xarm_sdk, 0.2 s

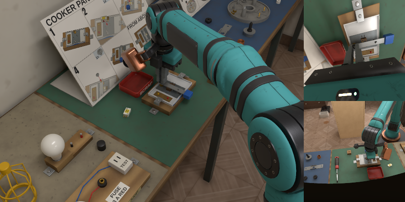R 492 -656 56, 0 0 -100, -93 38 -1, 7. Camera 335 143 788, 16 -68 -72, -97 -23 0
arm.set_servo_cartesian([491.6, -655.8, 55.9, -179.7, 0.0, -112.1])
arm.set_gripper_position(56)

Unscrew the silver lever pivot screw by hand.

arm.set_servo_cartesian([491.3, -656.0, 55.3, -179.7, 0.1, -77.6])
arm.set_gripper_position(0)
